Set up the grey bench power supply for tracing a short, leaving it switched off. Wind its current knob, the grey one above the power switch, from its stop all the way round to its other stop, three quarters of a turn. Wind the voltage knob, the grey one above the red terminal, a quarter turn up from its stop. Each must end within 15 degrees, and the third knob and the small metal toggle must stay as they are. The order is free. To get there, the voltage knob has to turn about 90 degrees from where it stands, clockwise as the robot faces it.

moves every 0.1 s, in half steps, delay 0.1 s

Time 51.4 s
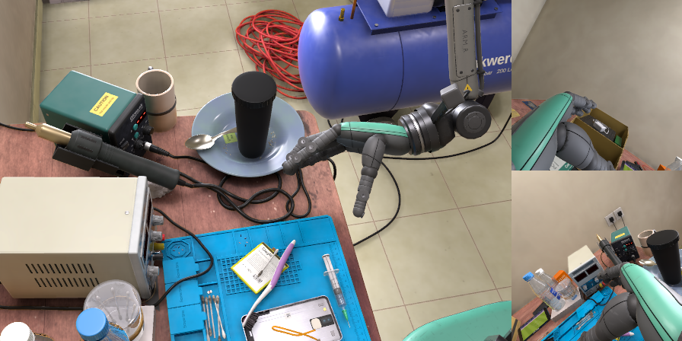C554 R528662363443539428421496561096t515488623i521606624m504606625r487607622l472604602e567578426 L578647244407519530536541584096t515512623i521394624m504394625r487393622l472396602e709631271

hold
Rm500498500
Ri498500500m500481499r500489501l500498501
Ri496500500m500456485r500458494l502476507
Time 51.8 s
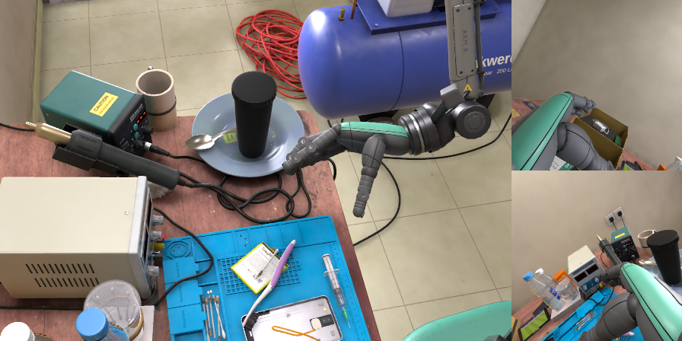C554 R528662363443539428421496561096t515488623i521606624m504605625r487607622l472604602e567578426 L578647244407519530536541584096t515512623i521394624m504394625r487393622l472396602e709631271

Ri495500500m502444462r502436467l506446496
Rm502457456r503447447l507438468
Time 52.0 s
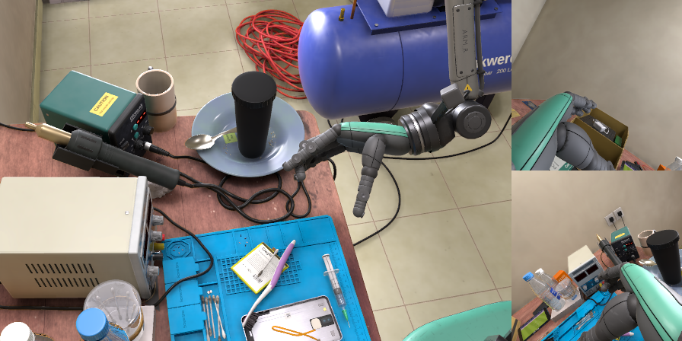C554 R528662363443539428421496561087t515488623i518605624m504574618r487579621l473591608e567578426 L578647244407519530536541584096t515512623i521394624m504394625r487393622l472396602e709631271

Ri498500500m502481467r502475452l504461454
Rm501495486l501487464
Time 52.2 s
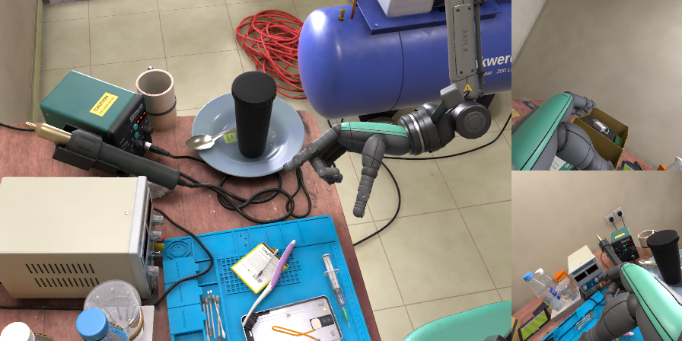C554 R528662363443539428421496561071t515488623i516604624m506544582r490539574l478538578e567578426 L578647244407519530536541584096t515512623i521394624m504394625r487393622l472396602e709631271

Rm500498493l501500483
Rm500500495r500500498l501500495
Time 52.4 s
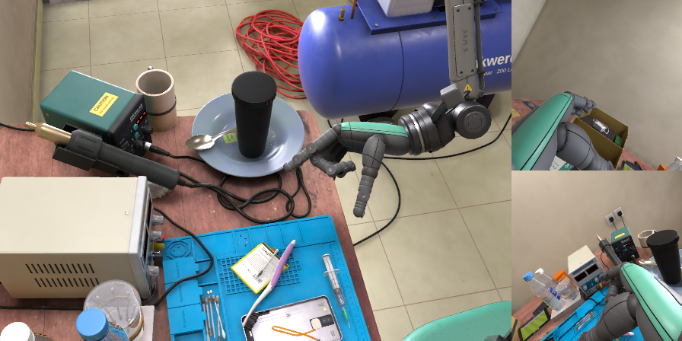C554 R528662363443539428421496561072t515488623i516605624m506543578r490540567l478539563e567578426 L578647244407519530536541584096t515512623i521394624m504394625r487393622l472396602e709631271

R500506500l501500496 L500506500
R500520500l500500498e499518497 L500520500e501518498
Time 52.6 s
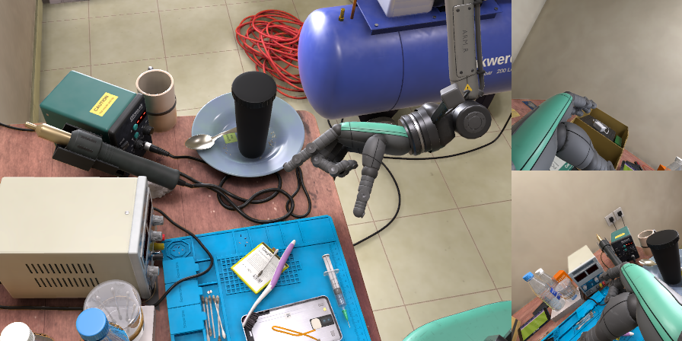C554 R528662363443539428421496561072t515488623i516605624m506543575r490540567l479539561e567578426 L578647244407519530536541584096t515512623i521394624m504394625r487393622l472396602e709631271

R500536500e495534496 L500538500e501536498
R500552500e493548495 L500554500e501550498
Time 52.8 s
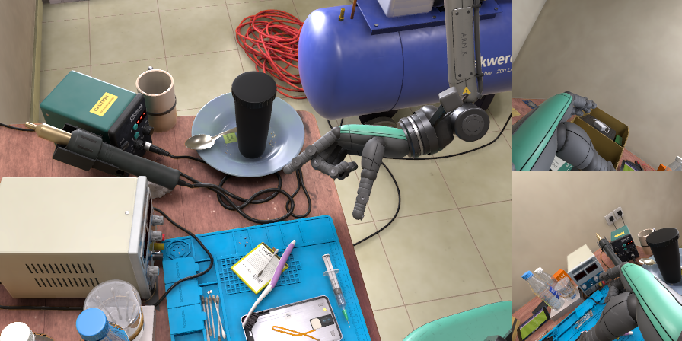C554 R528666363443539428421496561072t515488623i516605624m506544574r490540567l478539560e567582426 L578651244407520530536540584096t515512623i521394624m504394625r487393622l472396602e709633270

R500552500e495550496 L500552500e499550497
R500546500e493544495 L500546500e501546498
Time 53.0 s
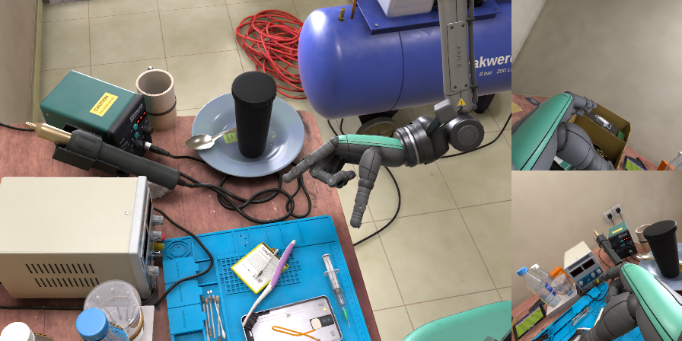C554 R528672363443539428421496561072t515488623i516605624m506544574r490540567l478539560e567587425 L578657244407519530536541584096t515512623i521394624m504394625r487393622l472396602e709639270

R500536500e490534493 L500536500e503546499
R500520500e486518492 L500518500e504540500
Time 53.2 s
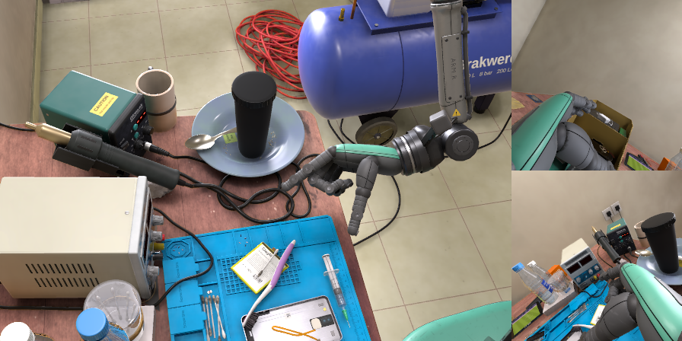C554 R528676363443539428421496561072t515488623i516605624m506544574r490540567l478539560e566591425 L578661244407519530536541584096t515512623i521394624m504394625r487393622l472396602e709643270

hold
hold
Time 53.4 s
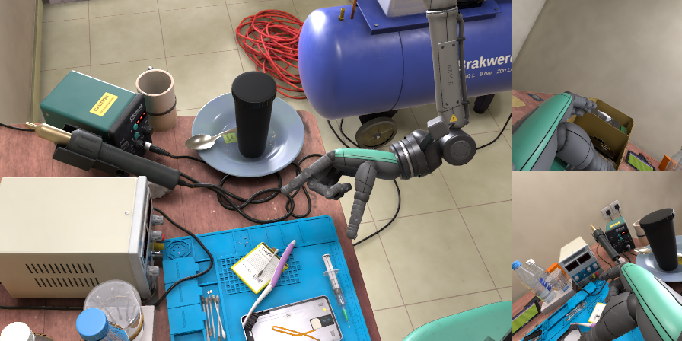C554 R528678363443539428421496561072t515488623i516605624m506544574r490540567l478539560e564592424 L578662244407520530536540584096t515512623i521394624m504394625r487393622l472396602e710647270

hold
hold
